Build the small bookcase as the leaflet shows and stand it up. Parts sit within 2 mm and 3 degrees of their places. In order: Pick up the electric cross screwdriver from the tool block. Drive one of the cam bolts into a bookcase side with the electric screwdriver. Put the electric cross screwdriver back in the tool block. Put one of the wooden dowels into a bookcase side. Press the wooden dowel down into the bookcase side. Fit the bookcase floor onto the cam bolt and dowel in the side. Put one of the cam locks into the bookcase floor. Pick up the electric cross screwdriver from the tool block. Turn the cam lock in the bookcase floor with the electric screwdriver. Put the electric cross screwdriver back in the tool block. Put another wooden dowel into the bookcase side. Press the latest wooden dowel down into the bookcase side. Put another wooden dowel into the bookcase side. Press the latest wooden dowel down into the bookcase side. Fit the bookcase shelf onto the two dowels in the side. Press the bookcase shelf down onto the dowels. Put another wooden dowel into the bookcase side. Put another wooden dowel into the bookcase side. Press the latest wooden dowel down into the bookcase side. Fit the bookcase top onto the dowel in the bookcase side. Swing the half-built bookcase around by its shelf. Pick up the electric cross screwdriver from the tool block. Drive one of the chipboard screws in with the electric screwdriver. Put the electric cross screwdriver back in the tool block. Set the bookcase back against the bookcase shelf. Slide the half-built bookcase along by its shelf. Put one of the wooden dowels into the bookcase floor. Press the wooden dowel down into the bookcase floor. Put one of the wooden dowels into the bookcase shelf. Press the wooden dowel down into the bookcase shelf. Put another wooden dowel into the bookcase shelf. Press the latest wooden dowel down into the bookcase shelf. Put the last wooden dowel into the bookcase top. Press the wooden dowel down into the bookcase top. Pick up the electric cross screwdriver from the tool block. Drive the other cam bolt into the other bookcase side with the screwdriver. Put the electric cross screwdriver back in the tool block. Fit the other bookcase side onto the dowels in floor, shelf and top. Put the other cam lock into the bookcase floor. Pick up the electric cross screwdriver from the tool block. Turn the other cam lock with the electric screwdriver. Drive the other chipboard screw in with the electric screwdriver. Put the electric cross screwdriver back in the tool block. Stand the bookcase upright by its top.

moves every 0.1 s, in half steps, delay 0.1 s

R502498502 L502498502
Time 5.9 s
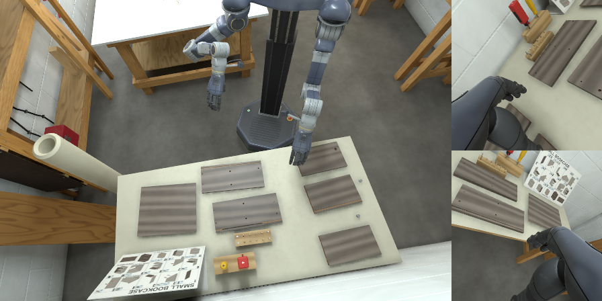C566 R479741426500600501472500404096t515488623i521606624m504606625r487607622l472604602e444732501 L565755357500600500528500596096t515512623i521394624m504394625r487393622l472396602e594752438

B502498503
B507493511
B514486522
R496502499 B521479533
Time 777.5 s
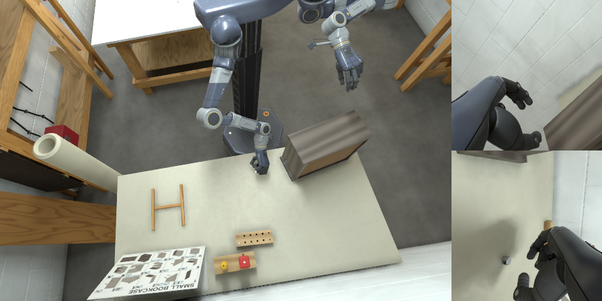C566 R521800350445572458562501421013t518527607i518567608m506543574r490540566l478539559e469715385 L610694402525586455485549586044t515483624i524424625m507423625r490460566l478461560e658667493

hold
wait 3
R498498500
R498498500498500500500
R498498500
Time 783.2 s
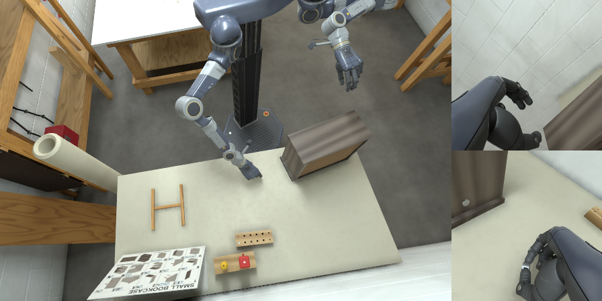C566 R521803350530592524562500422003t518534606i519558608m507544567r490542559l479540554e453694383 L610694402525586455485549586044t515483624i524424625m507423625r490460566l478461560e658667493

R501514508517500480500
R503518508510500487500
R505518505e505530507
R503516504e499526510
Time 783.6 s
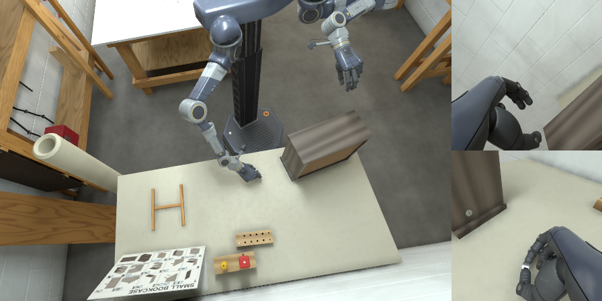C566 R522806351542585533562500422003t518534606i519558608m507544567r490542559l479540554e455701384 L610694402525586455485549586044t515483624i524424625m507423625r490460566l478461560e658667493

R500516502e501522508
R500512502e504516503
R500506502e504508501
Re504504499
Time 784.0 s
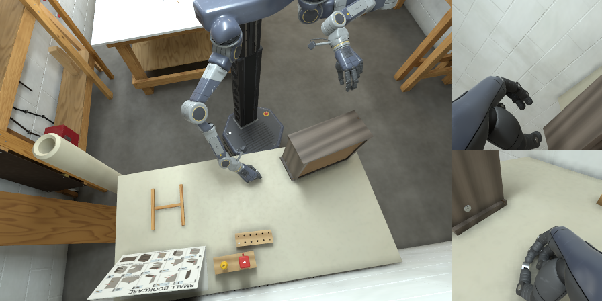C566 R523810351542585533562500422003t518534606i519558608m507544567r490542559l479540554e455704386 L610694402525586455485549586044t515483624i524424625m507423625r490460566l478461560e658667493

hold
hold
Rt500501500i500498499
Rt500500501i500499500
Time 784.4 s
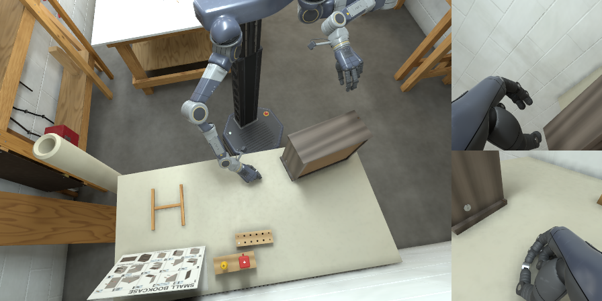C566 R523810351542585533562500422003t518534606i519558608m507544567r490542559l479540554e455704386 L610694402525586455485549586044t515483624i524424625m507423625r490460566l478461560e658667493

Rt500498500i500502500
Rt500497500i500503500
Rt500495501i500505500
Rt500493501i499508500m500500502r500500502l500500501
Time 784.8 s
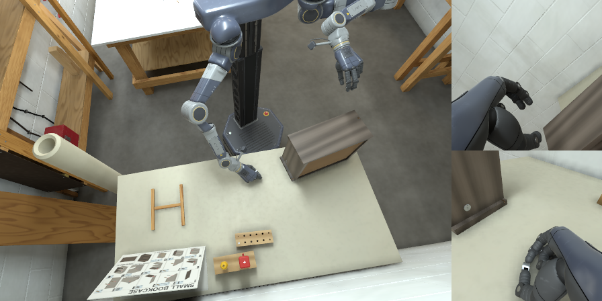C566 R523810351542585533562500422007t517530607i518561608m507544567r490542559l479540554e455704386 L610694402525586455485549586044t515483624i524424625m507423625r490460566l478461560e658667493

Rt500496500m500499504r500498503l500500502
Rm500499505r500498503
Rm500500505r500499503l500500502
hold
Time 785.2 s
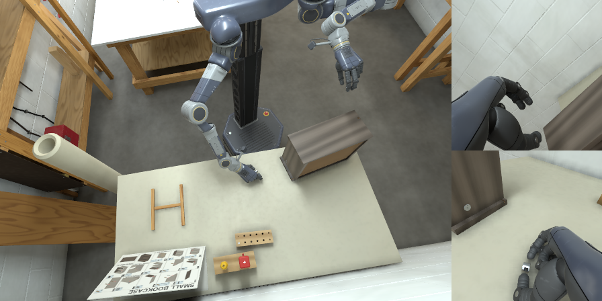C566 R523810351542585533562500422014t518526607i518567608m507543572r490540563l478540556e455704386 L610694402525586455485549586044t515483624i524424625m507423625r490460566l478461560e658667493

Rr500500502l500500502
Rr500500502
hold
Rl501499502
R500496502r500500501
R500492502l500499501
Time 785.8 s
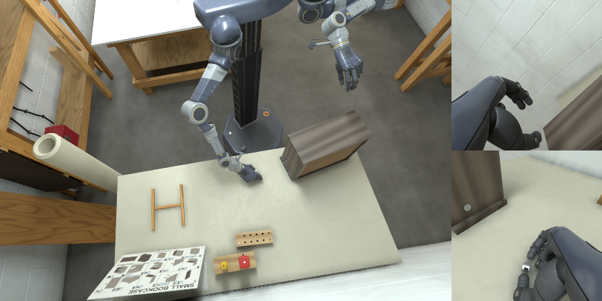C566 R523810351542585533562500422015t518526607i518567608m507544574r490540566l479539559e455704386 L610694402525586455485549586044t515483624i524424625m507423625r490460566l478461560e658667493

R498488500e494496501
R498482502e488494504
R500476502500498500500e486488504
R500468502l501500500e484482504
